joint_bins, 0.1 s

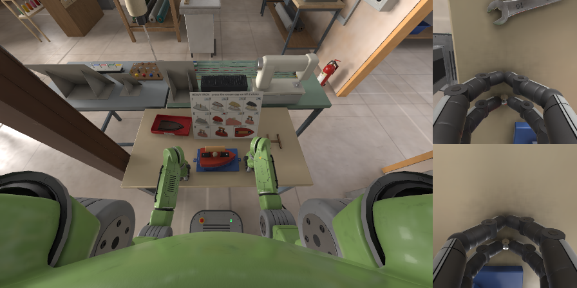R joints 0 -25 45 73 143 113 -38, 410 -197 15, 1 0 -100, -100 -2 -1, 0, tips 18 -5 147, 18 7 147, -18 12 146, -18 -10 146. L joints -3 -25 28 95 140 119 -35, 360 182 15, 1 0 -100, 100 4 1, 0, tips 18 4 147, 18 -8 146, -18 -11 147, -18 11 147. Torso joints 847. Base. Head 0 60. Camera 97 0 827, 50 0 -87, 0 -100 0

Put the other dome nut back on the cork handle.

128 127 129 129 127 130 127 0 128 128 128 128 128 128 128 128 128 128 128 128 128 127 129 129 127 130 126 0 128 128 128 128 128 128 128 128 128 128 128 128 128 128 128 128 128 128
